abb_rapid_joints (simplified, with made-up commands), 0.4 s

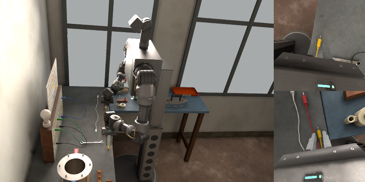R joints 1 36 -64 109 22 -101 133, 245 -307 44, 0 -45 -89, -100 0 -1, 22. L joints -2 17 -50 104 -18 -107 158, 251 182 44, 0 39 -92, 100 -2 0, 22. Torso joints 941. Base. Camera 401 1463 1317, -20 -83 -52, -98 16 12
T_ROB_R: MoveAbsJ [0.6,35.9,-64.2,108.6,22.2,-101.4,132.8], v10, fine, tool0;
T_ROB_R: g_MoveTo 21.6;
T_ROB_L: MoveAbsJ [-2.2,17.4,-50.3,103.6,-18.2,-107.3,157.6], v10, fine, tool0;
T_ROB_L: g_MoveTo 21.6;
Set_torso [941.2];
Set_base [0.0,0.0,0.0];

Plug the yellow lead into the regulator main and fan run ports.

T_ROB_R: MoveAbsJ [0.3,35.5,-64.0,107.2,22.3,-100.2,132.5], v20, fine, tool0;
T_ROB_L: MoveAbsJ [-1.5,17.5,-51.3,101.9,-18.3,-105.9,158.6], v20, fine, tool0;
Set_base [-0.1,0.0,0.0];
